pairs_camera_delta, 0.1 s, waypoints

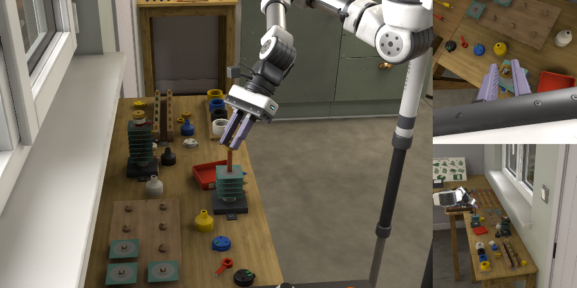R 32 -5 1191, -48 88 -5, -69 -34 64, 21. Base. Camera 737, 0 -88 -48

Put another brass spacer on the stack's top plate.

position x=+0 y=+32 z=+18 rotation rx=+0.0 ry=+0.0 rz=+0.2 grip=-10
